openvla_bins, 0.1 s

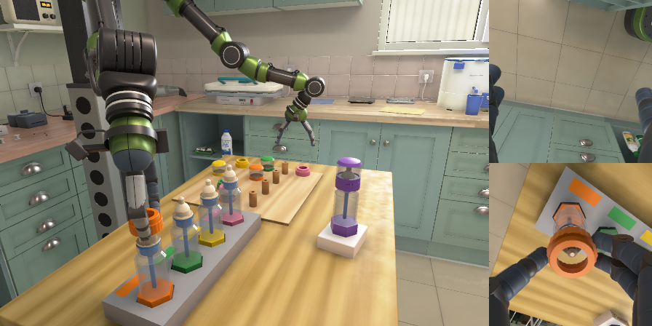R -145 83 474, 3 93 36, -21 -34 92, 39, tips 0 -28 145, 12 28 146, -12 29 147. L 212 -91 1345, 2 94 33, -96 -7 26, 126, tips 0 75 145, 12 -74 147, -12 -74 147. Base. Camera 1262, -2 -94 -33

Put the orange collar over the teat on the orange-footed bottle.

128 132 130 128 128 128 50 128 128 128 128 128 128 128 128 128 128 128 128 128 128 128 255 128 128 128 128 128 128 128 128 128 128 128 128
